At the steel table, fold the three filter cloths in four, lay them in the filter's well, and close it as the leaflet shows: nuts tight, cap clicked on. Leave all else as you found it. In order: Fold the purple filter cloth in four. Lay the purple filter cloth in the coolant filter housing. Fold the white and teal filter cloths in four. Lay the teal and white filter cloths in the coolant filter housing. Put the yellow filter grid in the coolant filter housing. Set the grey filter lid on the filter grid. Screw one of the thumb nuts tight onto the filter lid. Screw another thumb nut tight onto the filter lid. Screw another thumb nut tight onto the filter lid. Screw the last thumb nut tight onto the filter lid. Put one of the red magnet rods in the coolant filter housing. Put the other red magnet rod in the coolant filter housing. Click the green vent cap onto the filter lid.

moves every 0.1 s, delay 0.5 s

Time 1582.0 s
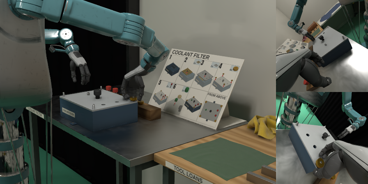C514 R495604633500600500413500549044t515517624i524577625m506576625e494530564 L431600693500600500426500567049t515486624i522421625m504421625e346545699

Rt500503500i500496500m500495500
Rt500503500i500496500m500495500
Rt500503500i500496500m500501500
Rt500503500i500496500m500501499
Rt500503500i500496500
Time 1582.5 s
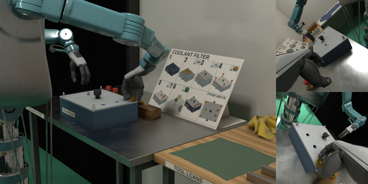C514 R495604633500600500413500550034t515521624i524571625m506570625e494530564 L431600693500600500426500567049t515486624i522421625m504421625e346545699

Rt500503500i500496500
Rt500504500i500501500m500501500
Rt500501500i499499500
Rt501511497i498494498m500495499
Rt502520494i498488497m499490497
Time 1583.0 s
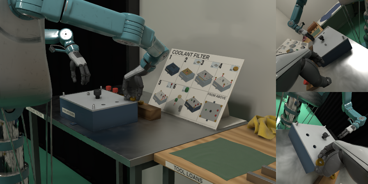C514 R495604633500600500413500550027t515525624i524566625m506569625e494530564 L431600693500600500426500567049t515486624i522421625m504421625e346545699

Rt503526490i498485495m499487495
Rt502521493i498488496m500491497
Ri498488496m500490497
Rt501522492i498488496
Rt502525491i498486496m500488496
Rt502528489i498485495m500487495
R500500501500503500500t502530488i497484494m499486494e502496498
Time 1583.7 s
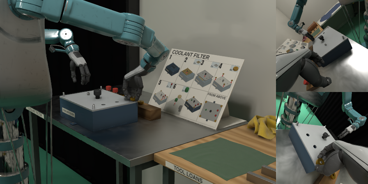C514 R495604633500600500413500550021t515529624i524563625m506567624e494530564 L431600693500600500426500567049t515486624i522421625m504421625e346545699

R500500501500510500500m499486494e504495489
R499500501500516500500
R499500501501518500500
R500500501501519500500
R500500501500519500500
R500500501500519500500e505491487
R500500501500520500500
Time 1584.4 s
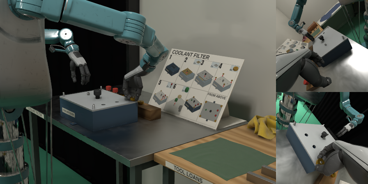C514 R495604633500600499418500557020t515530624i524562625m506567624e495529562 L431600693500600500426500567049t515486624i522421625m504421625e346545699

R500500501500520500500
R500500501500519500500
R500500501500519500500
R500500501501519500500e504481501
R501500501501519500500
